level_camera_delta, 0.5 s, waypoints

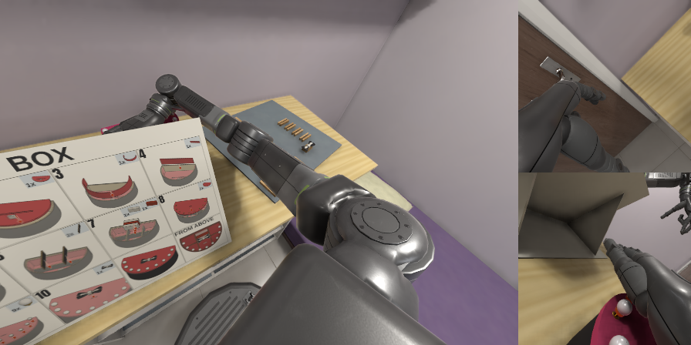R -285 410 346, -20 88 -43, -37 -47 -80, 28, tips 55 104 75, 26 141 100, 4 153 102, -17 142 101, -40 123 85. L -672 174 31, 1 100 -1, 34 -1 -94, 96, tips 15 13 123, 23 -104 125, 6 -106 126, -10 -40 66, -21 -39 59. Base. Head -47 43. Camera 454, 11 77 63, 99 -15 0

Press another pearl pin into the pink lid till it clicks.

R501525500500500499501t500500500i500503496m500500500r500503495 L501500499t500500500i500498500m500500500l500500500 B500500500
